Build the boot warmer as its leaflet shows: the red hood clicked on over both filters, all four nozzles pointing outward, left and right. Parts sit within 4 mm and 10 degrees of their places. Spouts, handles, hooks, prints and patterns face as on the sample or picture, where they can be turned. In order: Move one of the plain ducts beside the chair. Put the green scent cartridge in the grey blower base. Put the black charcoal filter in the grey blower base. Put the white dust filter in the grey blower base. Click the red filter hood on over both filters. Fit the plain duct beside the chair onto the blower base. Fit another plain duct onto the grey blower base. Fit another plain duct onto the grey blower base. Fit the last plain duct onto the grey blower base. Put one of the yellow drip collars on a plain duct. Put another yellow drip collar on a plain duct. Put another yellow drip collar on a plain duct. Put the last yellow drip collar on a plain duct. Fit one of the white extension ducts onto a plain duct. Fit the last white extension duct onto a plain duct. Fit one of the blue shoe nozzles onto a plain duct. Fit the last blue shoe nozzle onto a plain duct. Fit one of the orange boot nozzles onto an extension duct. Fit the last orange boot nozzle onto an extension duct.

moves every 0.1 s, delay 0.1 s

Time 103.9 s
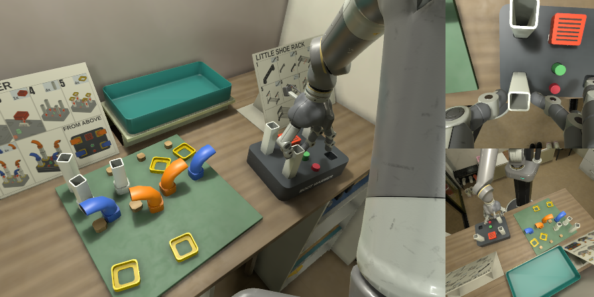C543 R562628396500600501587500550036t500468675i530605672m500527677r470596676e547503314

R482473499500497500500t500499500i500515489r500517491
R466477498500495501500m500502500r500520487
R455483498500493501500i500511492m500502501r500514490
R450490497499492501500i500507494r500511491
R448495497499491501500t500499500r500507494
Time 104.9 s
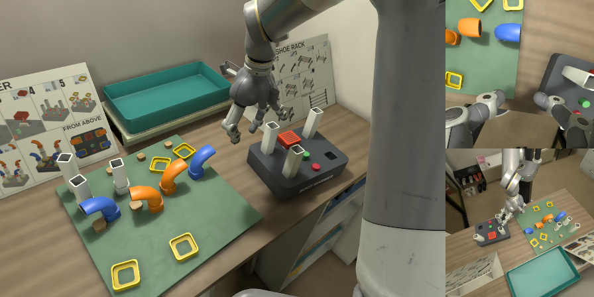C543 R514615391497600500567502574043t500466676i530623659m500532678r470625657e536499306

R448502497501487502500
R448501497501487502500i500503497
R448502497500488502500
R448502497501488502500
R448503497501487502500
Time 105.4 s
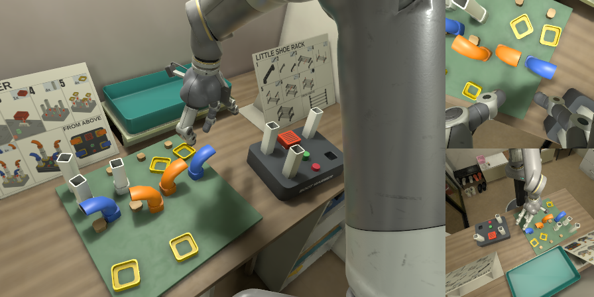C543 R488616389494600500550503587043t500466676i530622659m500532678r470624657e527503309

R448502497501487503500
R448503497501488503500
R448503497501488502500
R448503497501488502500
R448503497501488502500
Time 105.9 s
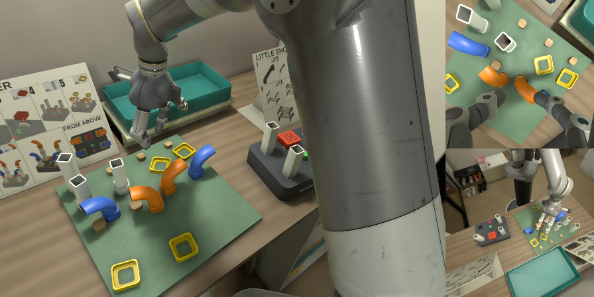C543 R455617386491600499525503597043t500466676i530622659m500532678r470624657e517510314

R449504497502488502500
R448505497502489502500
R448506497501490502500
R449507497501491502500
R452508498502492502500
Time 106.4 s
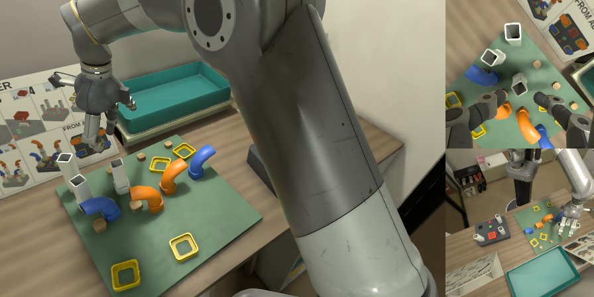C543 R427620383488599499504502600043t500466676i530622659m500532678r470624657e503522319

R455509498502493502500
R462511498501494502500
R470513498501495501500
R481512499
R490511499500499501500
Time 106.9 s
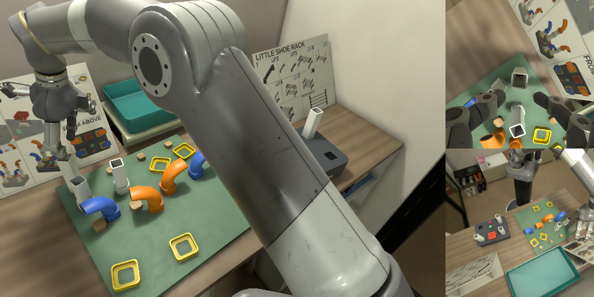C543 R408626382487599499494500600043t500466676i530622659m500532678r470624657e491535322

R497506500
hold
hold
hold
R500504500501502500500
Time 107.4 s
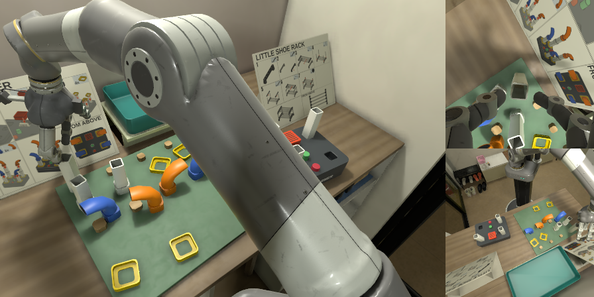C543 R407628382486599499493500600043t500466676i530622659m500532678r470624657e491536322

R500508500501504500500
R500513499
R501516499500502501500
R501517500
R500514501500500500500
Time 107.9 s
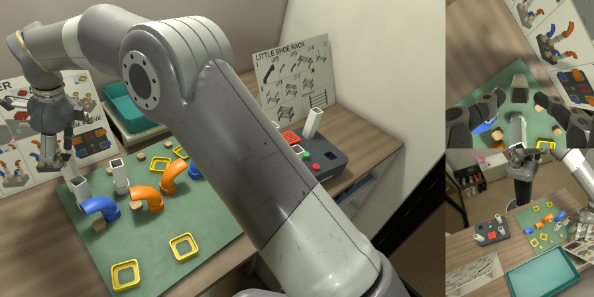C543 R407635382486599500498500600043t500466676i530622659m500532678r470624657e490537323

R500512500
R500508500
R501504499
hold
hold
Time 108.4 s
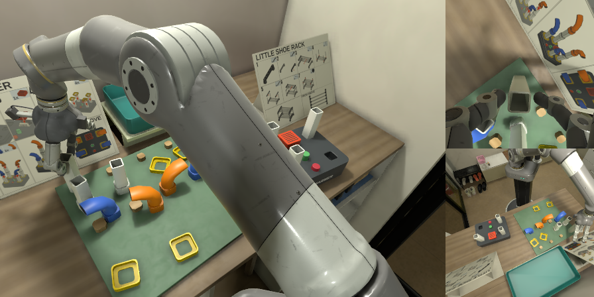C543 R407639382486599500498500600043t500466676i530622659m500532678r470624657e489539323

hold
Rt500503500i500503498m500496500
Rt500507500m500493500
Rt500504499i500501499m500493498r500499501
Rt500502500i500501499m500497500r500501500
Rt500504500m500495500
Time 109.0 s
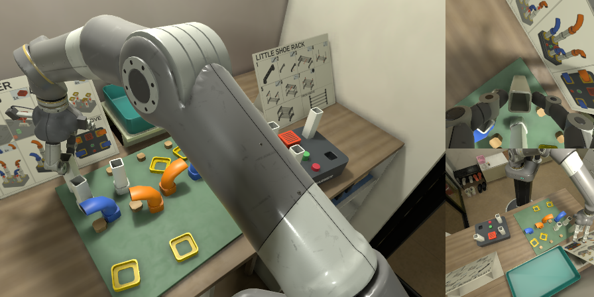C543 R407639382486599500498500600032t500471675i530624657m500526677r470624657e489539323

Rm500501501
hold
R500500500t500503499i500499501m500493498r500499501
Rt500508497i500493506m500482494r500496503
Rt500513495m500475490r500492506
Ri500492506m500477491r500492507
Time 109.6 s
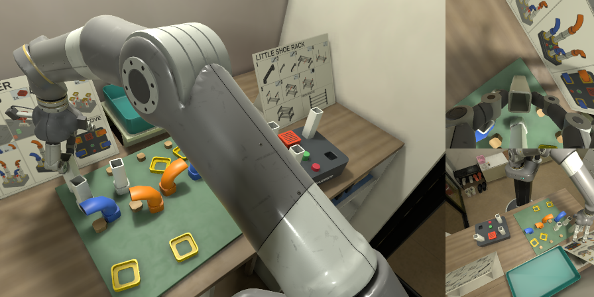C543 R407639382486599500498500600027t500473675i530620661m500524678r470620661e489539323

Rt500514495i500492506m500477491r500492506
Ri500492506r500492506
Ri500492505r500492505
Ri500492505r500492505
Ri500492505r500492505
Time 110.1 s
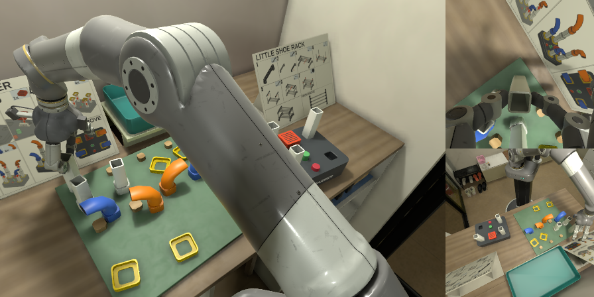C543 R407639382486599500498500600027t500473675i530608670m500524677r470608670e489539323

R500498500i500492505r500492505
R500497500i500492504r500493504
R500497500
R500497500
R500496500i500496501r500498501
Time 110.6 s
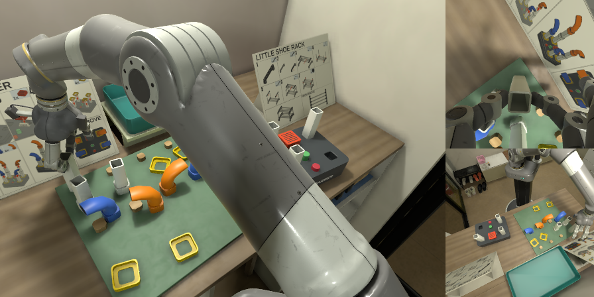C543 R407638382486599500498500600027t500473675i530597675m500524677r470599675e489538323

R500496500
hold
hold
R501499499
hold
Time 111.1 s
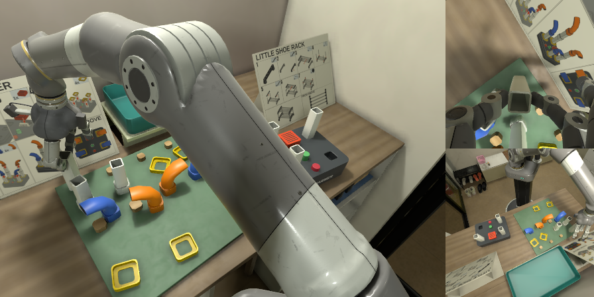C543 R407637382486599500498500600027t500473675i530594676m500524677r470598675e490538323

hold
R500500500
R500499500
R500492500
R500483500
R500474499
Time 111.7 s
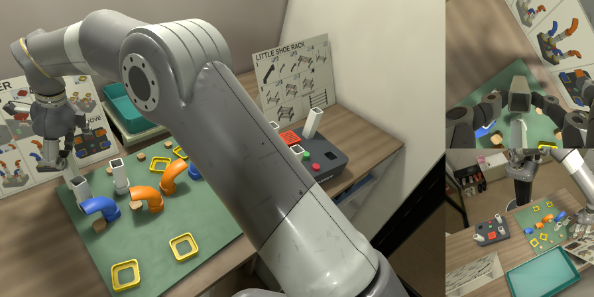C543 R407634382486599500498500600027t500473675i530594676m500524677r470598675e490537322

R501466499
R503459501
R508455502500501500500
R523459503500502500500
R537465505500503499500
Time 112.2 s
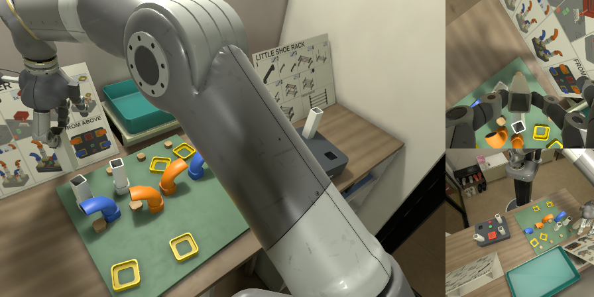C543 R413611383486599501500499600027t500473675i530594676m500524677r470598675e495527319

R546473507499505499500
R549480508499506499500
R551485508499507499500
R551487507499507500500
R552489507500507499500
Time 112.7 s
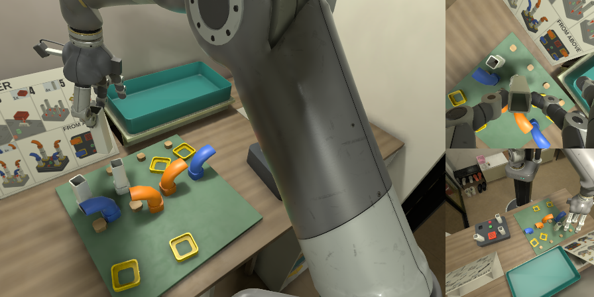C543 R438602387486599502511500599027t500473675i530594676m500524677r470598675e512512314

R553491508500508499500
R552493508499508499500
R552494508499508499500
R552495508500509499500
R553495507500509499500
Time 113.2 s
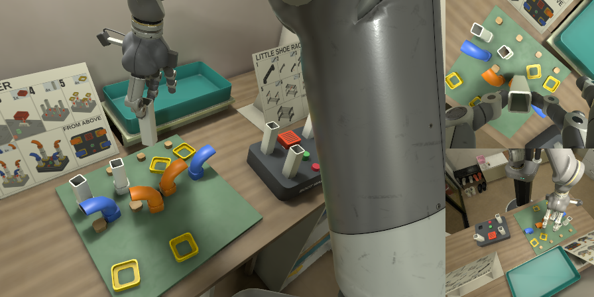C543 R467598393487599504527500596027t500473675i530594676m500524677r470598675e525503309

R553495507499509499500
R553495508499509499500
R553495509500510499500
R552495508500510500500
R553495507500510500500
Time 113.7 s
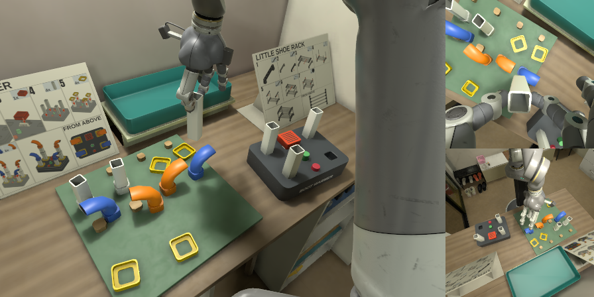C543 R496595398489599506544500590027t500473675i530594676m500524677r470598675e535499305

R553496508500509499500
R552496508500509499500
R552495508500510499500
R553495508500510499500
R553496508500509500500
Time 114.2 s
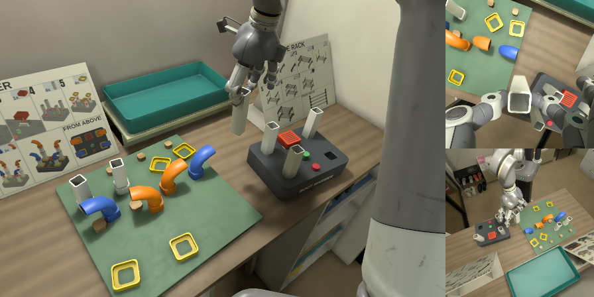C543 R525593404490599508560499580027t500473675i530594676m500524677r470598675e542498304

R552496508500509500500
R552496507500509500500
R553497507500509500500
R553497508501509500500
R553498508501509500500
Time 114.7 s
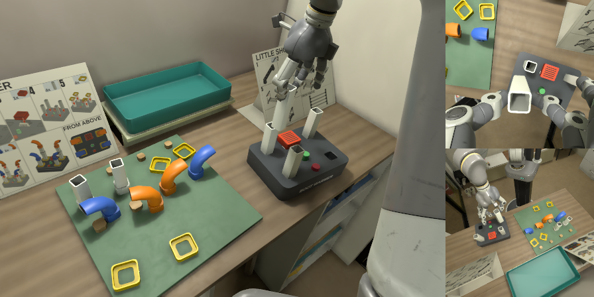C543 R554591409491599510573500569027t500473675i530594676m500524677r470598675e549499307

R552499508500508500500
R552502508500508499500
R552504508501507500500
R552506508501507500500
R552510507501506500500
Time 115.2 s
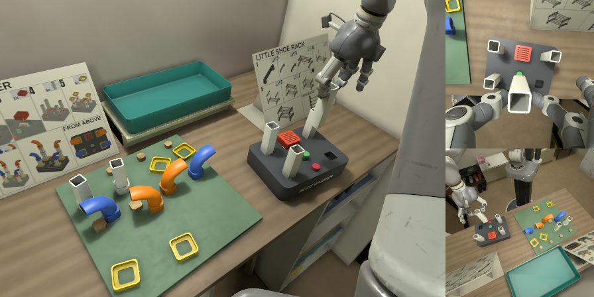C543 R586593415492599512583500556027t500473675i530594676m500524677r470598675e557504315

R548519507500505500500
R541528506500505500500
R526538504
R511544502501501499500
R501542500
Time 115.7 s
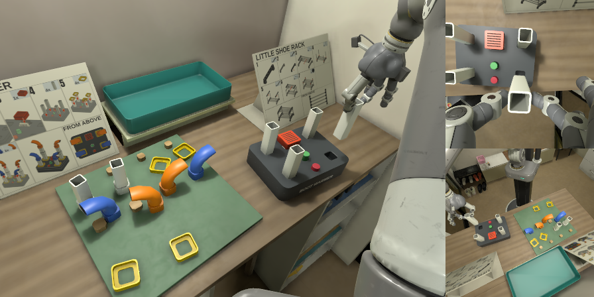C543 R601610418493599511586500552027t500473675i530594676m500524677r470598675e565512325

R499536500
R499529499
R499521499
R499510500
hold
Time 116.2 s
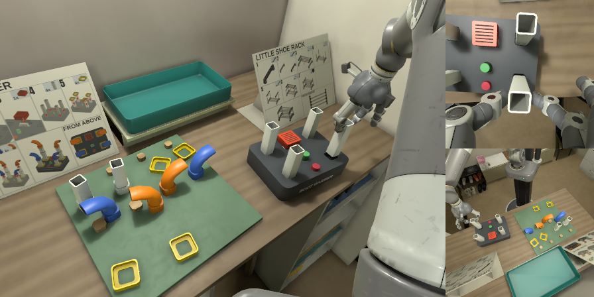C543 R601624418493599512586500552027t500473675i530594676m500524677r470598675e566515328

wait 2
R500500500
R500501500
R499503499
R499505499
R500505500
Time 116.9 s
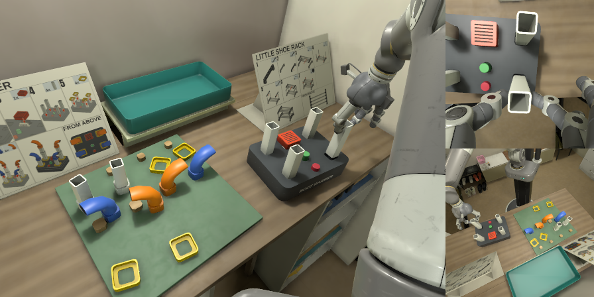C543 R601625417493599512586499552027t500473675i530594676m500524677r470598675e566515329

R500505501
R500505500
R500505500
R500506500
R500507500
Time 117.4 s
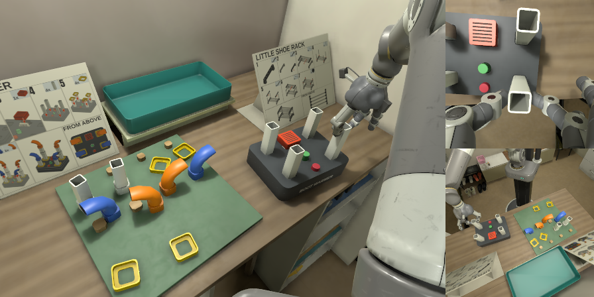C543 R601627418493599512586499552027t500474675i530594676m500524677r470598675e566516329

R500508499
R500509499
R500510499
R500511500
R500511500
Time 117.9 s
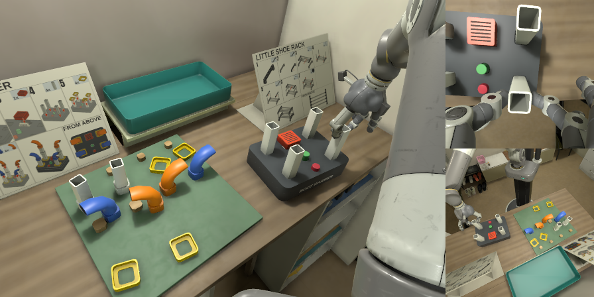C543 R601630418493599513586499552027t500474675i530594676m500524677r470598675e566517330

R500510499
R500510499
R500510499
R500510499
R500509500
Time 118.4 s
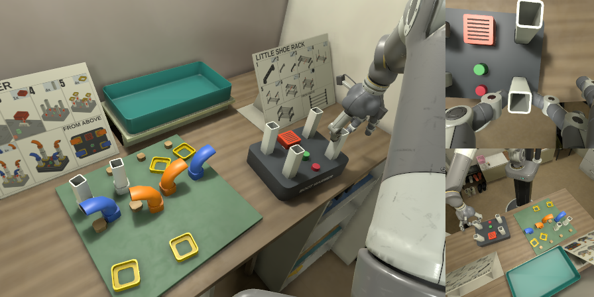C543 R601633418493599513586499552027t500474675i530594676m500524677r470598675e567518331

hold
Rm500478493r500499500
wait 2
R500504500t500507498m500488497
R500501500500500500500t500499500m500499500
Rt500498500m500501500
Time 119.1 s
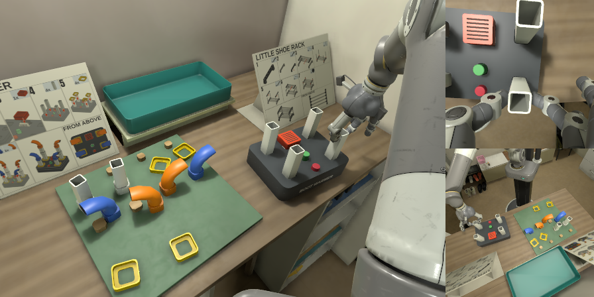C543 R601632418494599513586499552028t500473675i530594676m500524678r470597675e567518331

R500500500t500498500m500502500
R500493500t500497500m500503500
R500484500t500492501i500509496m500509500r500508496
R500474499t500482501i500519490m500518500r500516491
R500468499i500518490m500517500r500516490
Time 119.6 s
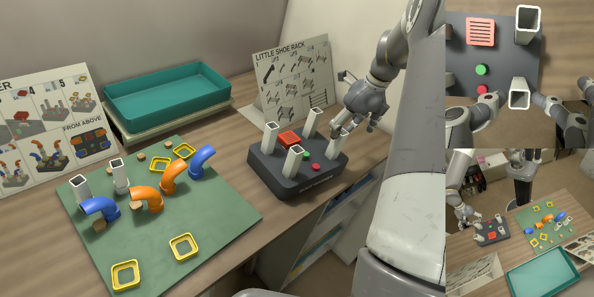C543 R601626418493599513586499552046t500464675i530602672m500534678r470604672e566515329

R496461498i500516489r500516489
R489459494i500513491r500513490
R475469484499500500500i500510493r500510492
R462484475i500506495r500506495
R456495471498500499500i500502498
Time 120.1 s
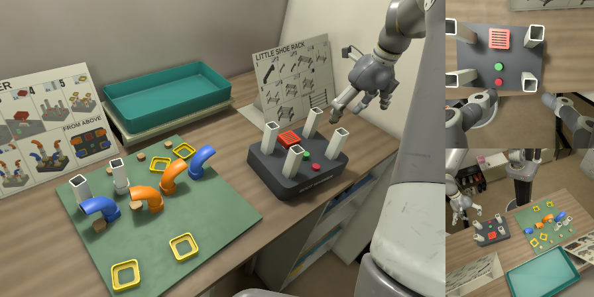C543 R591609411494599513586499552069t500453676i530623659m500545678r470623658e559505317

R455501471i500502498
R455506471498500500500
R456508471497500500500
R456509472
R455510472498500500500
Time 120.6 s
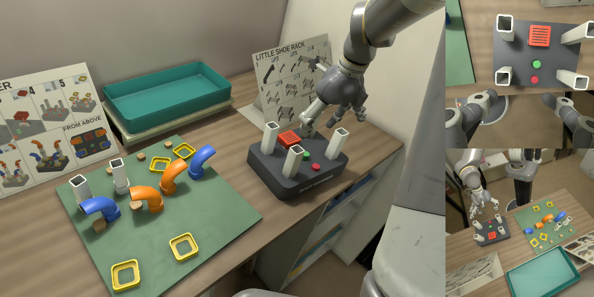C543 R567612394495599510586499551069t500453676i530624657m500545678r470625657e551497302

R456512471497501499500
R456512471
R456513472498500500500
R456513472498500500500
R457513472498500499500
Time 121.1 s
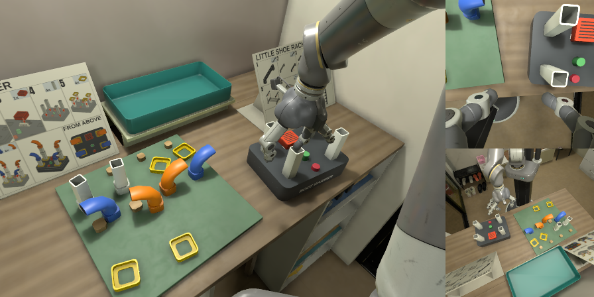C543 R543619377497600507586499550069t500453676i530624657m500545678r470625657e546493292

R456514472497500499500
R456514472
R457515472498500500500
R458515472498500500500
R457516472498500500500
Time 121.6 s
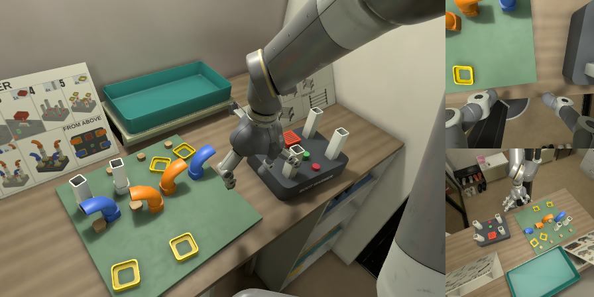C543 R517628359499600503587499550069t500453676i530624657m500545678r470625657e541492287

R457518473
R458519473499500500500
R459521473498500500500
R460523474
R464527476499500500500
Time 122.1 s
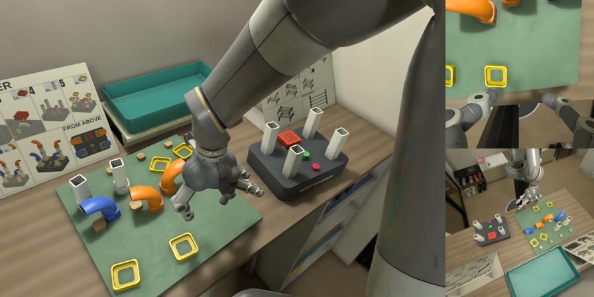C543 R497638345500600501587500550069t500453676i530624657m500545678r470624657e532494290

R470530480
R481532488
R493531496
R500525499
R501518500
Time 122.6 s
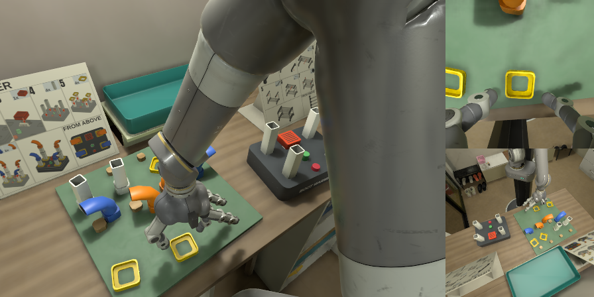C543 R488656339500600500587500550069t500453676i530624657m500545678r470624657e520501299

R501509500
hold
hold
R500500500
hold
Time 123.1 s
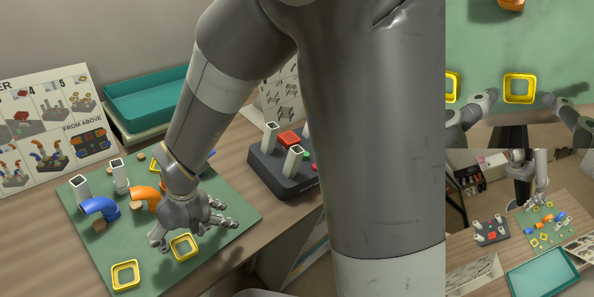C543 R488657339500600500587500550069t500453676i530624657m500545678r470624657e519502301

R500504500
R500508500
R500512500499501500500
R500513501
R501511500
